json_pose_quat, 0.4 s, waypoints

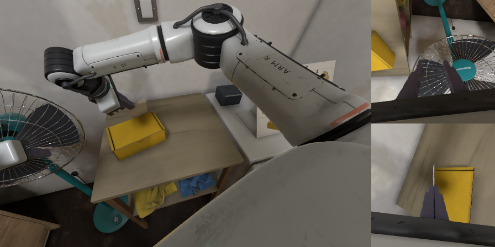R 605 -96 1036, 42 -40 -82, -88 4 -47, 0. L 549 210 1017, 64 -3 -77, 5 100 0, 50. Base. Head -33 46. Camera 138 -44 1368, 58 -38 -72, -55 -84 0
{"right": {"position": [0.605, -0.096, 1.036], "rotation": [0.027, -0.622, 0.722, -0.302], "gripper": 0.000}, "left": {"position": [0.549, 0.210, 1.017], "rotation": [0.341, 0.022, 0.940, -0.006], "gripper": 0.050}, "base": [0.000, 0.000, 0.000], "head": [-0.581, 0.800]}

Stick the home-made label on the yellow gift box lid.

{"right": {"position": [0.607, -0.078, 1.035], "rotation": [0.029, -0.626, 0.719, -0.302]}, "left": {"rotation": [0.341, 0.023, 0.940, -0.007]}, "head": [-0.582, 0.799]}
